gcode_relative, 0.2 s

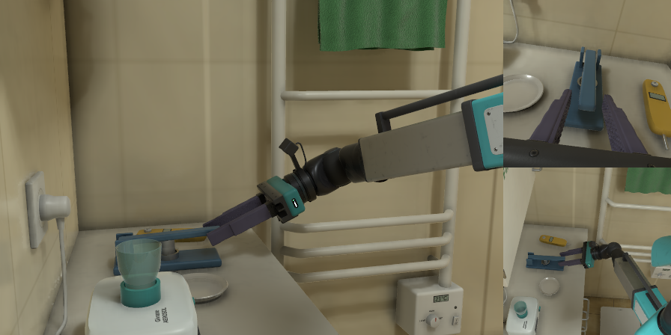R 173 789 56, -63 65 -42, 72 69 0, 48. Camera -536 272 331, 84 51 -17, 52 -85 0

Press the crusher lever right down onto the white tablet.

G91 G1 X14.1 Y-14.7 Z17.9 A0.0 B0.0 C0.0 S58.8
